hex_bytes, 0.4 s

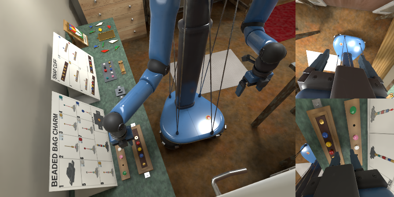R -183 755 271, 0 100 0, -96 0 -29, 33. L 405 674 478, 0 100 0, -97 0 -22, 94. Base. Camera 817, -9 82 57, 99 11 0

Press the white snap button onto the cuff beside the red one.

7EE9F6834800800800A4E800800800800800800000800800800
